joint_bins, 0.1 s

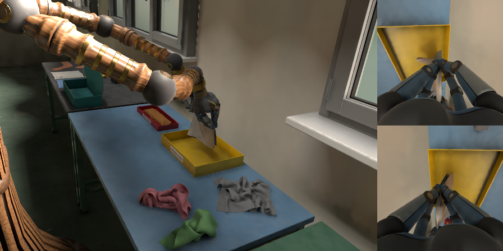R joints 32 63 -90 80 42 -69 -80, 868 -128 213, 45 0 -89, -63 71 -32, 3, tips 0 -7 183, 8 3 183, 0 15 181, -13 -2 181. L joints 24 76 -104 78 53 -61 -68, 870 71 227, 44 0 -90, 64 70 32, 2, tips 0 8 181, 9 -3 183, -1 -13 180, -13 1 179. Torso joints 546. Base. Camera 63 -1271 808, 46 79 -40, 87 -48 6

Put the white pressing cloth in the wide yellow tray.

123 129 130 117 130 134 123 0 128 128 128 128 128 128 128 128 128 128 128 128 123 128 128 116 132 134 122 0 128 128 128 128 128 128 128 128 128 128 128 128 127 128 128 128
